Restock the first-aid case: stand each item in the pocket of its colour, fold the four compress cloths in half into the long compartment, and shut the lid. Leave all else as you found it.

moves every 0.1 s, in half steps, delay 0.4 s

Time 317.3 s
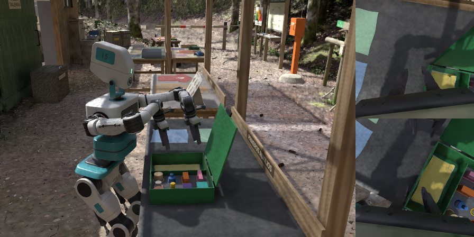C519 R486693688520597509540500408046e450629610 L532693707523597510540500409046e506638775

R548504541500472500500 L512504581500470502500
R544504538500474498500 L512502573500472502500
R527502523500482498500 L507502544500484500500
L502500514
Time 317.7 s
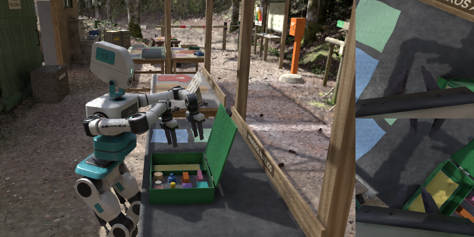C519 R496694696518597514560501420046e456632617 L536694726519597514560500420046e504639788

L500500500502500500500
L500500500
B500500501
B500500506
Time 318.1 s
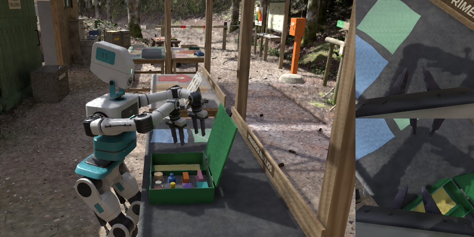C519 R505695703515598517574500433046e460635625 L538695740515598516574500433046e501641798

B500500516
B500500529
R501500504 L500500502 B500500540
B500500550
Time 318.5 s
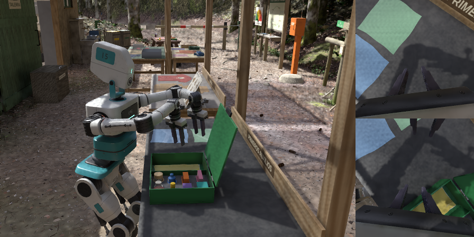C519 R505695703515597517574500433046e460635625 L538695741515597517574500433046e501641798

L500500502 B500500558
L500500502500498500500 B500500566
B500500571
B500500575
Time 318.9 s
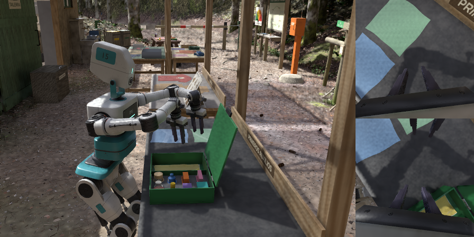C519 R506695712514597518579500439046e467635631 L536695752513597518579500439046e494640806

B500500576
B500500576
B500500574
B500500571
